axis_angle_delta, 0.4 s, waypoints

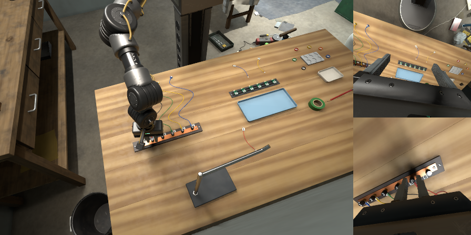R 598 -513 36, 0 -1 -100, -32 -95 1, 23. L 317 -4 322, 0 0 -100, 0 100 0, 110. Base. Camera 946 -508 771, -48 15 -87, 38 93 -5

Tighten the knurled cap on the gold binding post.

right position: 0.0 0.0 -0.1; rotation: 0.00 0.93 0.37 0.1; gripper: 0.0
left position: 0.0 0.0 0.0
base: 0.0 0.0 0.0
